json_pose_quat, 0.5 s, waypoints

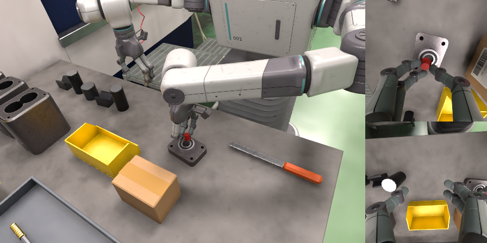R 500 -278 173, 0 0 -100, 0 100 0, 72, tips 0 -45 145, 12 44 146, -12 44 146. L 578 -53 76, 0 -7 -100, 100 3 0, 9, tips 0 14 145, 12 -18 146, -12 -5 145. Camera 963 257 612, -56 -45 -70, -54 84 -11
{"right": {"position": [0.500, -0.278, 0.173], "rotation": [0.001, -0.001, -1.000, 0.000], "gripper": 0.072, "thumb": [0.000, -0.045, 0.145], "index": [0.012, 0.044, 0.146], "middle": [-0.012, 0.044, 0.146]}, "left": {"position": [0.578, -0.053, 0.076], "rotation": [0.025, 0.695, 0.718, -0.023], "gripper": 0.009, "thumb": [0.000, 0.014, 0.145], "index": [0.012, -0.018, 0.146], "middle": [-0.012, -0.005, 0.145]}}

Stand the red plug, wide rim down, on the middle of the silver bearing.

{"right": {"index": [0.012, 0.043, 0.146]}, "left": {"position": [0.582, -0.053, 0.060], "gripper": 0.000, "thumb": [0.000, 0.012, 0.145], "index": [0.012, -0.014, 0.145]}}
